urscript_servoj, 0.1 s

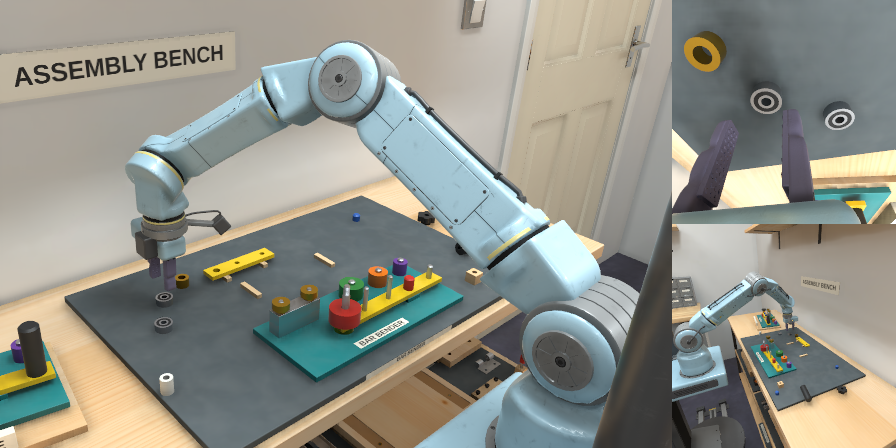R joints -2 55 27 76 -45 64 -72, 655 182 62, 0 0 -100, -100 1 0, 38. Torso joints 497. Base. Camera -161 614 622, 64 -63 -44, -68 -73 5
servoj([-0.0380, 0.9624, 0.4777, 1.3336, -0.7790, 1.1184, -1.2488])
rq_move(120)
set_torso([0.497])
set_base([0.000, 0.000, 0.0000])

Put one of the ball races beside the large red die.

servoj([-0.0411, 0.9866, 0.4702, 1.3410, -0.7797, 1.0824, -1.2290])
set_base([0.000, 0.000, 0.0005])
